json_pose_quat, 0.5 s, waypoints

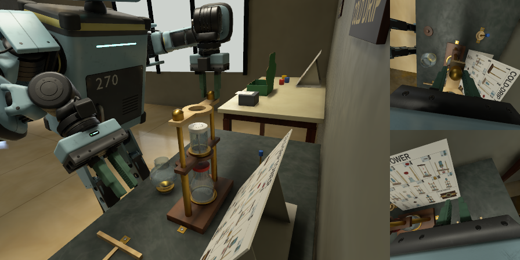R 472 -344 281, 64 0 -77, 0 -100 0, 18. L 454 49 355, -1 0 -100, 100 0 -1, 36. Base. Camera 760 -548 519, -49 78 -39, 86 50 -7
{"right": {"position": [0.472, -0.344, 0.281], "rotation": [0.001, -0.939, 0.003, -0.343], "gripper": 0.018}, "left": {"position": [0.454, 0.049, 0.355], "rotation": [0.002, -0.707, -0.707, 0.005], "gripper": 0.036}, "base": [0.000, 0.000, 0.000]}

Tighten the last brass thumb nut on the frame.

{"left": {"position": [0.453, 0.048, 0.354], "rotation": [0.001, -0.655, -0.756, 0.005]}}
